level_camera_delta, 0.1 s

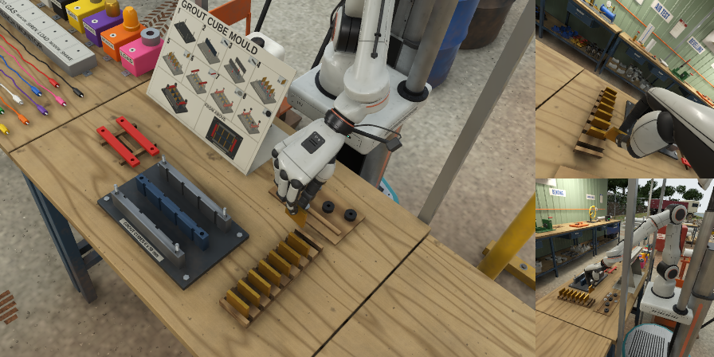R 129 878 662, -7 100 -6, -79 -10 -60, 0, tips 21 54 176, 23 77 178, 9 62 93, -14 58 82, -30 59 74. Base. Camera 1011, 6 77 64, 100 -7 0

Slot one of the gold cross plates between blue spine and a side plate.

R442497522501531500500t502518494i503482493m500501497r499502498l500501498 B500500500
